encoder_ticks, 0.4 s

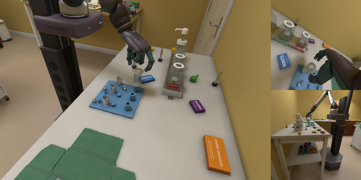R joints 75 39 49 119 -102 11 69, 467 -209 1003, 0 0 -100, 98 -21 0, 61, tips 15 9 124, 24 84 125, 7 85 125, -10 40 66, -21 39 60. Torso joints 781. Base. Camera 582 -708 1289, -18 76 -63, 96 28 7
2898,2486,2602,3407,888,2174,2836,61,15,9,124,24,84,125,7,85,125,-10,40,66,-21,39,60,781,0,0,2048

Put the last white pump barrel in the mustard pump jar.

2923,2565,2639,3407,753,2233,2920,61,15,9,124,24,85,126,7,85,125,-10,41,66,-21,39,59,781,0,0,2048
